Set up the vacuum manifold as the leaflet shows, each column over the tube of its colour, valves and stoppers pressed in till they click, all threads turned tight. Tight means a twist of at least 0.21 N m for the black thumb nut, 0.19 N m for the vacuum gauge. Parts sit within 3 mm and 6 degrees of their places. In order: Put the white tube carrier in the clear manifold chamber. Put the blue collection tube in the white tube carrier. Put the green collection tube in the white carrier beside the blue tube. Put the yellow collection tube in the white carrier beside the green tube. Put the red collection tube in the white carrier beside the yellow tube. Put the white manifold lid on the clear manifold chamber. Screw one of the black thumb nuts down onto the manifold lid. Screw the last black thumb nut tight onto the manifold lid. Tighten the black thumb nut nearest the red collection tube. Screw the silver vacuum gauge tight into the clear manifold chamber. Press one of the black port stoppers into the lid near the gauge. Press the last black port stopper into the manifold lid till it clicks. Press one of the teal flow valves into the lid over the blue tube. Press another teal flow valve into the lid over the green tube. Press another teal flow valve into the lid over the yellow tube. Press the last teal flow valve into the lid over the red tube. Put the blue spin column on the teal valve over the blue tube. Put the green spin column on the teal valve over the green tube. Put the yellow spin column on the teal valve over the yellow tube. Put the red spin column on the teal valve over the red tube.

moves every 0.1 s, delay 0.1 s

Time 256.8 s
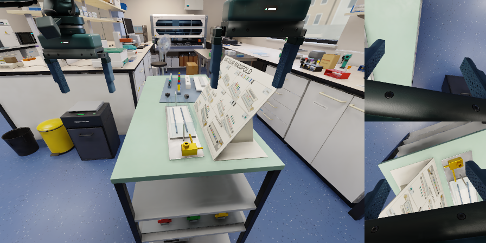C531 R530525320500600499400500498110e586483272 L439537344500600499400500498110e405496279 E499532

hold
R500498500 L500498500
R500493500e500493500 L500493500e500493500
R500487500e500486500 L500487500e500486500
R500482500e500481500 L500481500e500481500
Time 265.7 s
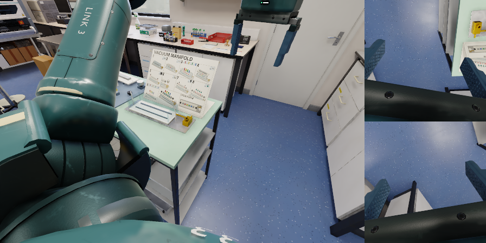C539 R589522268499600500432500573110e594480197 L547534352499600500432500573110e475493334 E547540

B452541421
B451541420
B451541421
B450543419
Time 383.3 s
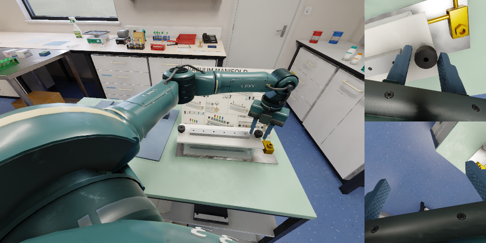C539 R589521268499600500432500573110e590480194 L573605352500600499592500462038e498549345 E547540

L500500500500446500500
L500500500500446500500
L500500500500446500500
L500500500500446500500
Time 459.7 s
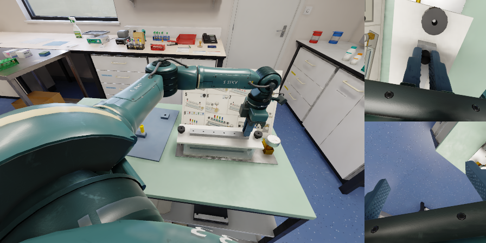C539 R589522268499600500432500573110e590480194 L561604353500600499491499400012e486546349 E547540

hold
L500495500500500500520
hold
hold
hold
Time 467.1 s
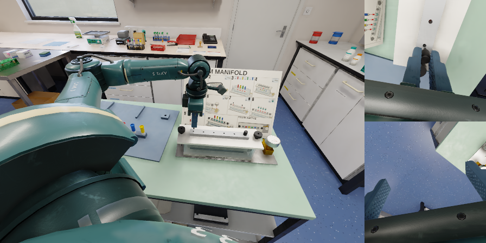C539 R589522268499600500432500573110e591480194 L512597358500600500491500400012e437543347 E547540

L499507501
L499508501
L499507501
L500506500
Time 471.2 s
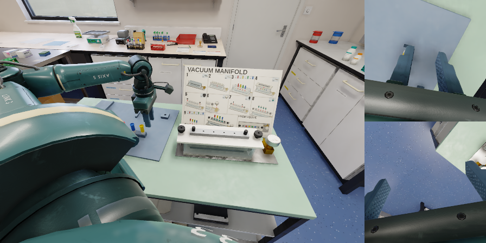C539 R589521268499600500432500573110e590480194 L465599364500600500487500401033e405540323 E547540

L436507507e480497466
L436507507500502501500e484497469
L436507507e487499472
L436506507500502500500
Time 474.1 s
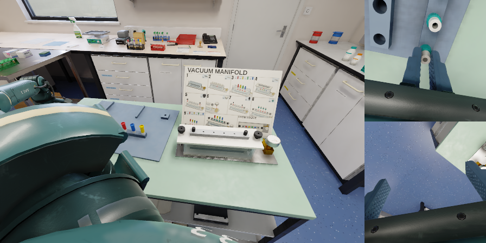C539 R589522268499600500432500573110e591480194 L366617375499600500479500402013e395546308 E547540

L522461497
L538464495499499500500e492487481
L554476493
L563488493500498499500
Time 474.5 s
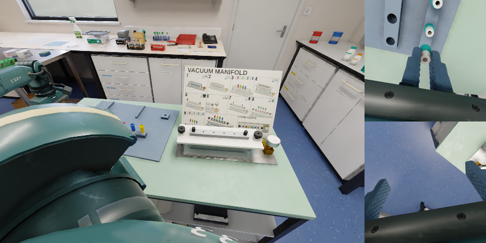C539 R589522268499600500432500573110e591480194 L376603374499600500479499402014e393540301 E547540

L566492493
L566493493e500498499
L567493492499499499500e501501503
L566493492499498499500e503500509
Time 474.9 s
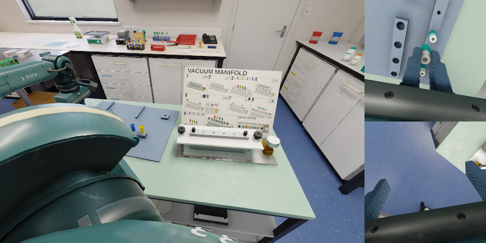C539 R589522268499600500432500573110e591480194 L404598371499600500481500402013e391537297 E547540

L566493493e506501517
L567493493500499500500
L565493493500499500500
L566493492500499499500
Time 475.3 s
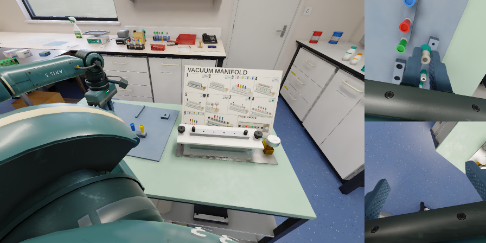C539 R589522268499600500432500573110e590480194 L436594367499600500483500401013e395537307 E547540

L566493493500498499500
L565493493
L565493493
L564493493500499499500
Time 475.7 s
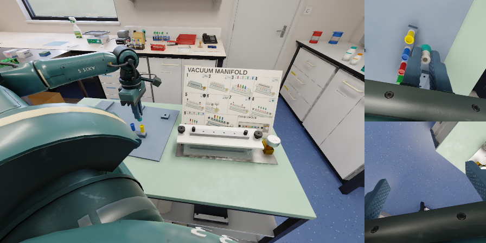C539 R589522268499600500432500573110e590480194 L466591364499600500485500401013e406539324 E547540

L564493493500498499500
L565493493
L565493493500499500500e551506537
L565495493500499500500e555503532
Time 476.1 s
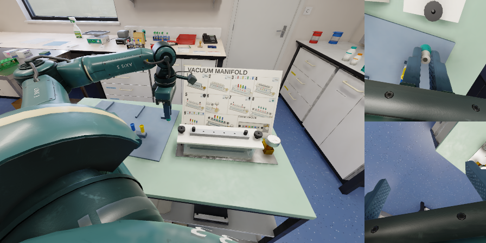C539 R589522268499600500432500573110e590480194 L491588361499600500487499401013e420542337 E547540

L565498493500499500500e558502527
L565502493500499499500
L564505493500499499500
L564507493500499499500
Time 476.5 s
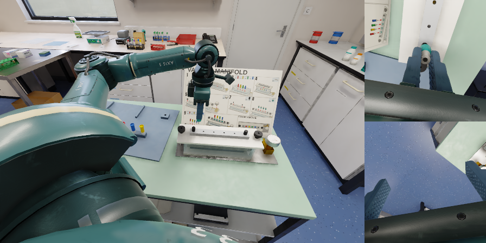C539 R589522268499600500432500573110e590480194 L523588358499600499489499401013e453543351 E547540

L562509493501499499500
L552510494501499500500
L536511496
L520509499
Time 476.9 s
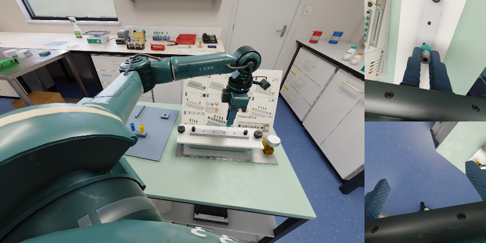C539 R589522268499600500432500573110e590480194 L548592354499600499491499400013e475545351 E547540

L507505500
L501501500500500499500
hold
hold
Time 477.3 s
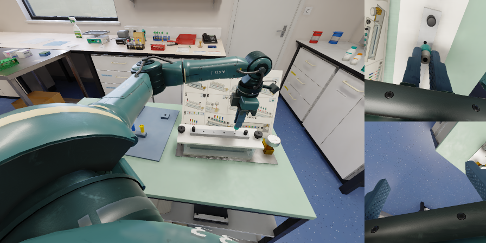C539 R589522268499600500432500573110e590480194 L551594354500600499491499400013e477546351 E547540

L500504500
L500508501
L500508501
L500506500
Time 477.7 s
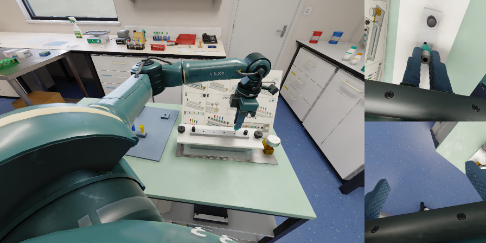C539 R589522268499600500432500573110e590480194 L551595354500600499491499400013e476546351 E547540

L500505500
L499505500
hold
hold
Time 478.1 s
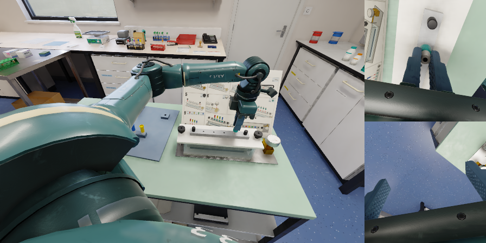C539 R589522268499600500432500573110e590480194 L551598354500600499491499400013e476548351 E547540

hold
L500504500
L500508500
L500510500
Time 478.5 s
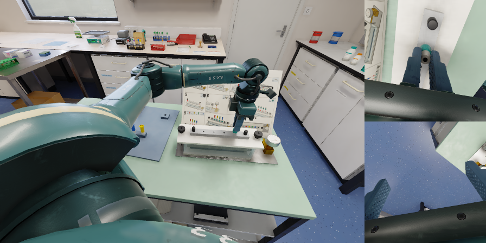C539 R589522268499600500432500573110e590480194 L551599354500600499491499400013e476548351 E547540

L500511500
L500513500
L500517500
hold
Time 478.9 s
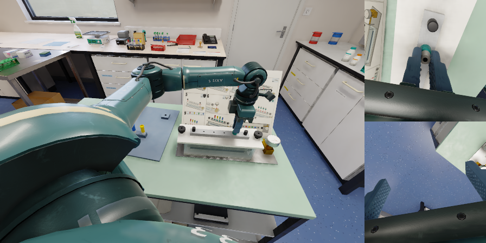C539 R589522268499600500432500573110e591480195 L552601355501600500491500400013e476549352 E547540

hold
L500510501
L500505501
L500501501
L500497501
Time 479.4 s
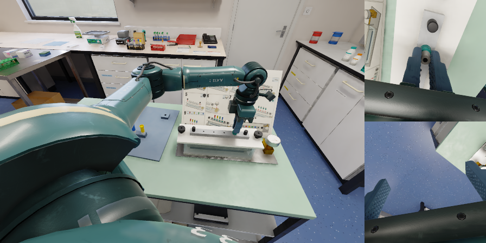C539 R589522268499600500432500573110e591480194 L551601354500600499491499400013e476549351 E547540

L500496501
hold
hold
L500496501500500500519
hold
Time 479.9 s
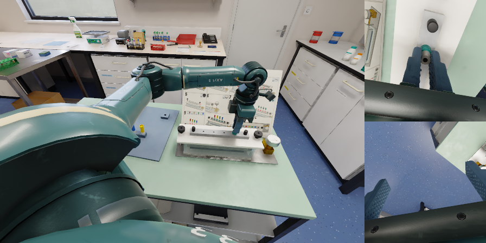C539 R589521268499600500432500573110e590480194 L551601354500600499491499400013e476549351 E547540

hold
hold
hold
hold
L499494499
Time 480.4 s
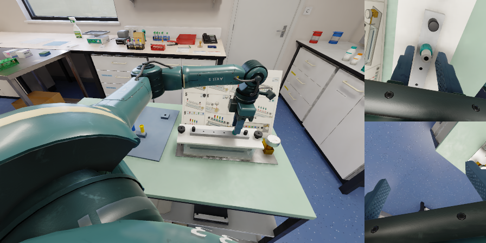C539 R589522268499600500432500573110e590480194 L551600354500600499491499400032e476549351 E547540

L498484500
L485481502
L463487504
L445494506500501500500
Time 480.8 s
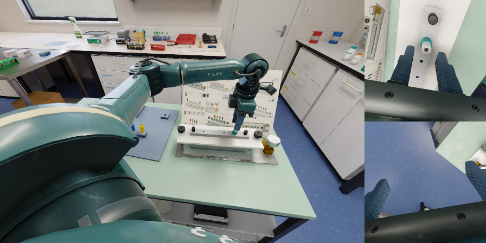C539 R589522268499600500432500573110e590480194 L548594355500600499491499400032e473546352 E547540

L437501506
L436505506500501500500
L436506507500502501500
L435505507
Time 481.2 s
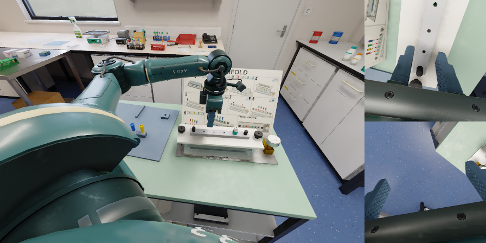C539 R589522268499600500432500573110e590480194 L523594357501600500489500401032e448546350 E547540

L435506506499501501500
L436507506499501500500
L436507507500501500500
L435507507500502501500
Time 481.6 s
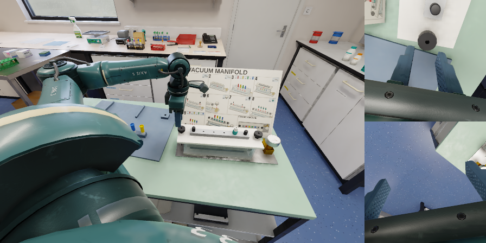C539 R589522268499600500432500573110e590480194 L494596360500600499487500401032e422543338 E547540

L436507506e460490462
L437507506500501500500
L436507507500501500500
L435508507
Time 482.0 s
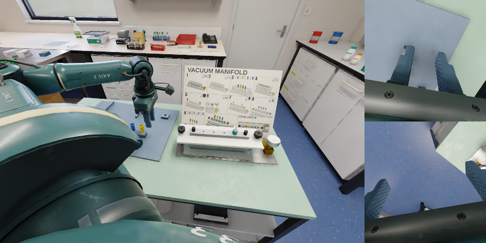C539 R589522268499600500432500573110e590480194 L461600364500600500485500401032e400537316 E547540

L437507507500501500500
L436507507500502500500e485496469
L435507507e488500473
L436507507500501501500e492500480
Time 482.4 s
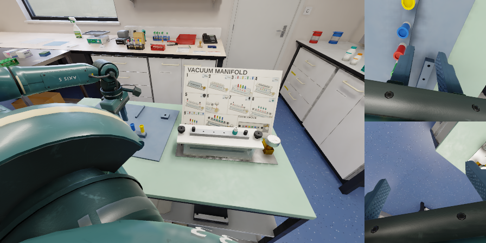C539 R589522268499600500432500573110e590480194 L433603367500600500483500402032e393534303 E547540

L435508507500502501500
L437507506
L436507507
L438507507500501500500e499508499
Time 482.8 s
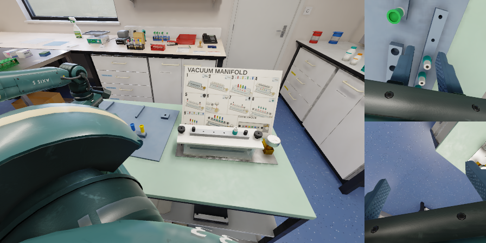C539 R589522268499600500432500573110e590480194 L404606370500600499481499402032e392534298 E547540

L439507507500502500500
L448511506
L466518504500501501500
L484522503
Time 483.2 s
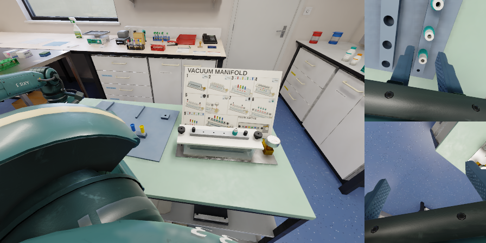C539 R589522268499600500432500573110e591480194 L380611372500600499479499402032e393539301 E547540

L495521502
L499515501
L501507500
hold
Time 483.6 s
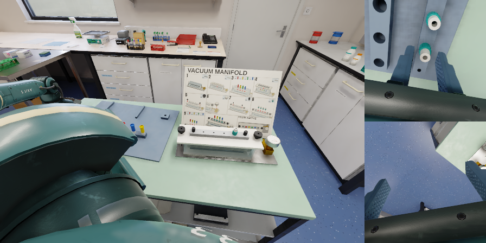C539 R589522268499600500432500573110e591480194 L377618373500600499479499402032e393541303 E547540

hold
hold
L500500500500500500468
hold
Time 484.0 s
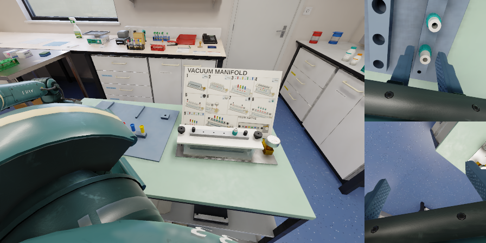C539 R589522268499600500432500573110e591480194 L377619373500600499479499402031e393541303 E547540

hold
hold
hold
hold
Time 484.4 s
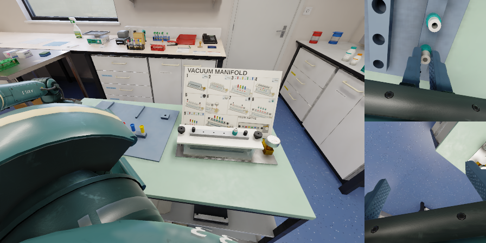C539 R589522268499600500432500573110e591480194 L377619373500600499479499402013e393541303 E547540

L500494500
L500483500
L507471499e497493491
L519461498e496490487
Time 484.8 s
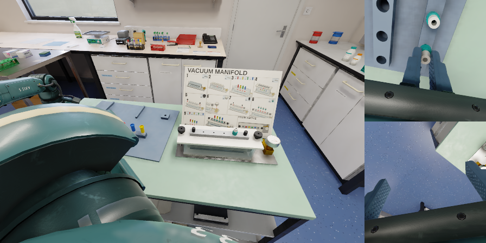C539 R589522268499600500432500573110e591480194 L378611373500600500479500402013e392538301 E547540

L535463496500499500500
L551476495500498500500
L560488494
L564492493e501496502
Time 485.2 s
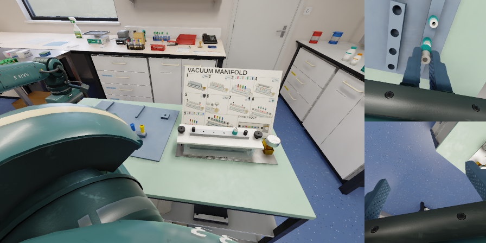C539 R589522268499600500432500573110e590480194 L399600371499600500481500402013e391533296 E547540

L564493493499499499500e502499506
L564492493500498499500e504500512
L564493494500498500500e506501517
L563493494e508503522
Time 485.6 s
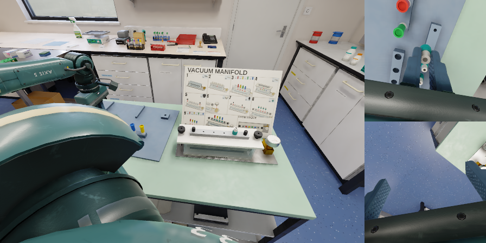C539 R589522268499600500432500573110e590480194 L427596368499600500483500401012e393532301 E547540

L564493493499499499500e511504527
L563492493500498499500e514505530
L564492493e518509535
L564492493500499500500
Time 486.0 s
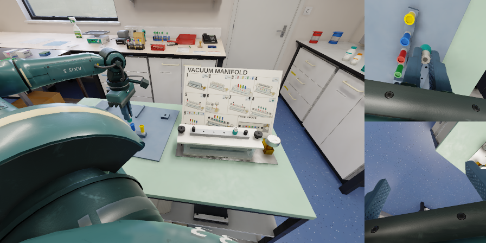C539 R589522268499600500432500573110e590480194 L455593364499600500485500401012e399535314 E547540

L562493494
L562493494500499499500
L563492494500498499500
L562492494
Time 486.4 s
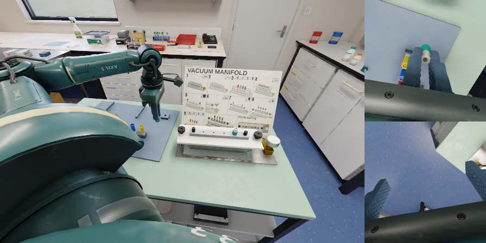C539 R589522268499600500432500573110e591480194 L480590362499600500486500401012e409539328 E547540

L562493494500499500500
L563495493500498499500
L563498493
L563502493500499500500
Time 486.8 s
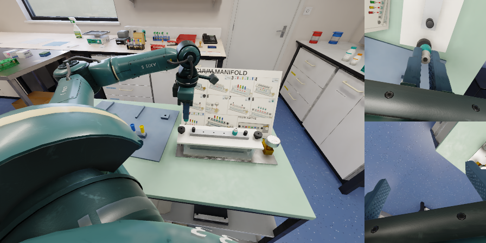C539 R589522268499600500432500573110e591480194 L511588358500600499489499401012e438546347 E547540

L561506494500499500500
L559510494
L549513495501499499500
L535513496
